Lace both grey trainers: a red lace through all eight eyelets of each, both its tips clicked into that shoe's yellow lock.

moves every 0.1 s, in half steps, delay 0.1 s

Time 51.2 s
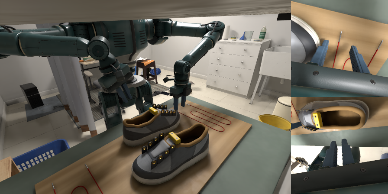C526 R483565380528594518431533435012e393504362 L543600418500600500577500564048e594513463

hold
R500500500
L500500500500500500467
L498504499
L499508497
L501510498
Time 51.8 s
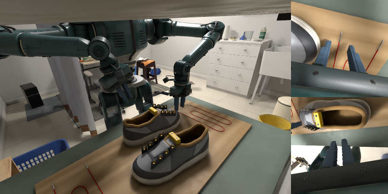C526 R483566380528594518431533435012e393504362 L543600418500600500577500564032e594513463

L501512498
L500512500
L500512500
L500510500e499500497
L500510500e499500497
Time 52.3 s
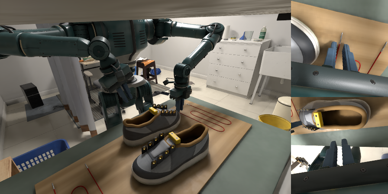C526 R483566380528594518431533435012e393504362 L543604418500600501577500564015e593515462

L499510497e499502497
L500508500
L500506500
L500506500
L500506500
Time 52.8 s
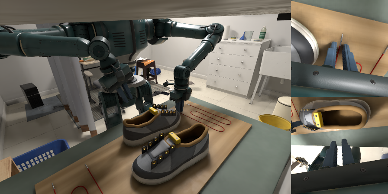C526 R483566380528594518431533435012e393504362 L543606417500600500577500564015e593516461

L500506500
L500506500
L500506500
L500500500
hold
L500500500
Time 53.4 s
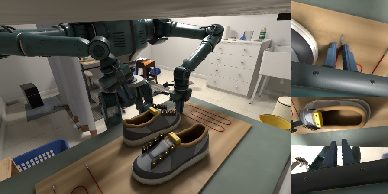C526 R483566380528594518431533435012e393504362 L543607417500600500577500564015e592517461

hold
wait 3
L500500500500498500485
hold
hold
hold
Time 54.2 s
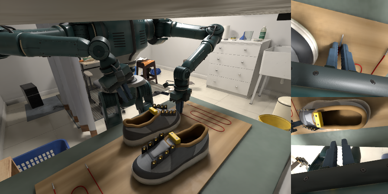C526 R483566380528594518431533435012e393504362 L543607417500600500576500564005e592517461

hold
hold
hold
hold
L503486502
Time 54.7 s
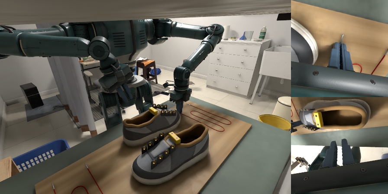C526 R483566380528594518431533435012e393504362 L543607417500600500576500564003e592517461

L507472504497502501500
L507466504
R507502504496500502500 L504464501
R536510519478502507500 L505464492502502501500
R570518536458504513500e639490459 L509462482502504501500
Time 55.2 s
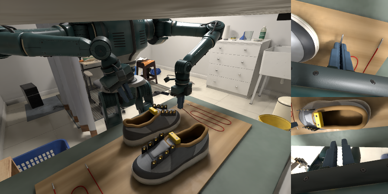C526 R486567382526596511430527434012e400503360 L544598417500600499578501563003e594512465

R587520542448506514500 L516460472503506502500
R591522543446506513500 L522456459505508503500
R586524540449506512500 L522458452505508503500
R580524538454506513500 L520464448505508503500
R571526534459506511500 L518476450507508504500
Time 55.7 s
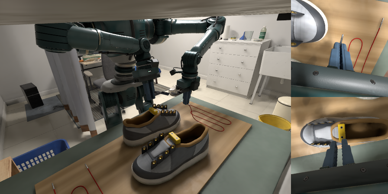C526 R511573392512592464425484435012e453502360 L550586406497600504582500558003e593506461

R562526529464504508500 L512488448507506507500
R552526522472502506500 L501498448510504511500
R539526514483500503500 L491500448510502514500
R527528506492500502500 L484500451510502514500
R519528500 L481500456507502512500
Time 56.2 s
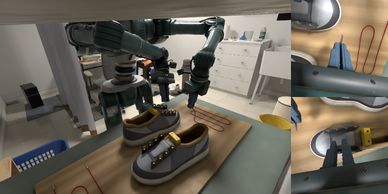C526 R523579397506583444425467443012e475506373 L549585394487598513584503555003e588508452

R514528497 L477502466503500507500
R511528498 L475502479
R507524497 L479502489500500500500
R503514499 L489500495
hold
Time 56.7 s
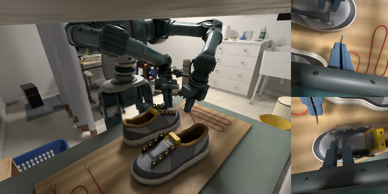C526 R526586396506582443425466443012e478510376 L543585387483597516584506554003e582511444

R500500500498500499500
hold
hold
R503500499 L490510493
L480518487
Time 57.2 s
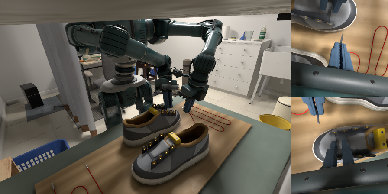C526 R527587396506582443425466443012e479510376 L543585387483597516584506554003e582511444

R504502498 L477520487
R504502498 L478516490
R504502498 L481512492502498501500
R504502498 L486510496
R504502498503498499500 L489506498500500500500
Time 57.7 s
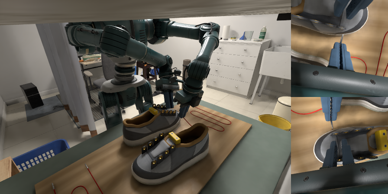C526 R528587396506582443425466443012e479511376 L537590384483597517583505555003e578514440

R504504498 L493504500
R503504495500500500500 L493502503
R503504495 L496500507
R505504496 L492496512
R504504498 L488494518
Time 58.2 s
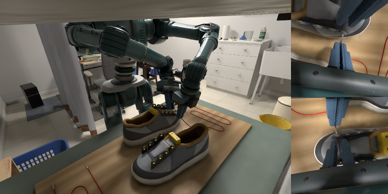C526 R529588395506582444425467443012e479511376 L535590385483597516583505555003e577515439

R502506497 L487494520e507488504
R503508495 L488496518
L493498510
hold
hold
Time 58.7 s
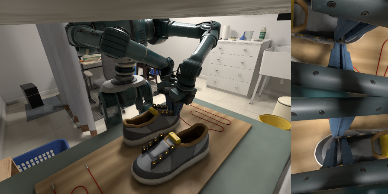C526 R529589394506582444425467443012e479512376 L533589389483597516583505555003e579513441

R500500500500500500488
hold
hold
hold
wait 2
L500498500500500500510
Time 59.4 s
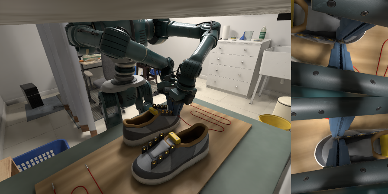C526 R529589394506582444425466443003e479512376 L533589389483597517583505555003e579513441

hold
hold
hold
R498498503 L501494498
R493496510 L502484497
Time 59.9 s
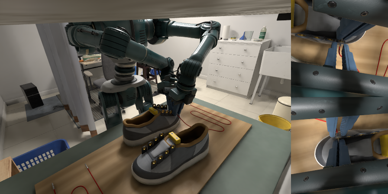C526 R529589394506582444425467443003e479512376 L533589389483597517584505555013e579512441

R490496515 L503476495
R488496518 L502476497
R486494517 L502482497
R486494517 L501488498
R489494517501500498500 L499492502502500504507
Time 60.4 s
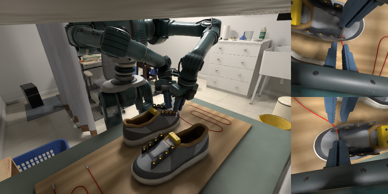C526 R526588399507582444425467443003e479511377 L533583388483597516584505555013e580510441

R494492513504502493500 L497494505505500510500
R497490505507504490500 L497498508505500518500
R498490503508504488500 L497500508506500520500
R499492504508502488500 L496500509507500522500
R499492502508502488500 L495498508507500522500
